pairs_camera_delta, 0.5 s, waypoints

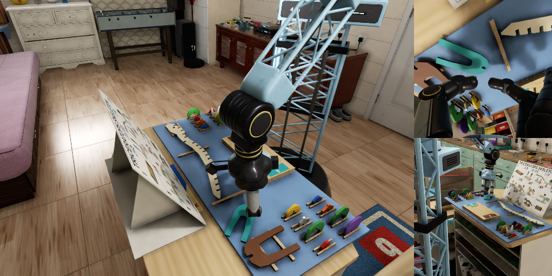R 120 164 667, 15 75 64, 4 -65 76, 19, tips 0 -22 158, 30 124 157, 0 20 160, -30 124 157. Base. Camera 1348, -1 -83 -56

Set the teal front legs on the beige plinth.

position x=+0 y=+0 z=+0 grip=-15 thumb thumb_x=+0 thumb_y=+6 thumb_z=+0 index index_x=+0 index_y=+0 index_z=+0 middle middle_x=+0 middle_y=-9 middle_z=+0 ring ring_x=+0 ring_y=+0 ring_z=+0 | base forward=+0 left=+0 turn_left=+0.0
